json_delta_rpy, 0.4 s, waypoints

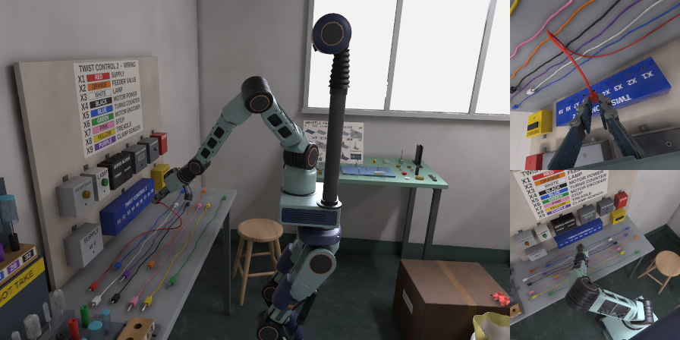R 598 53 160, 71 -29 -64, 38 92 1, 15. Base. Camera 44 1430 744, 11 -95 -30, -99 -12 2

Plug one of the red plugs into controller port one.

{"arm": {"position": {"x": 15.3, "y": 102.8, "z": -43.2}, "rotation": {"roll": -0.2, "pitch": 0.2, "yaw": 13.7}, "grip": 0.00}, "base": {"forward": 0.0, "left": 0.2, "turn_left": 0.0}}
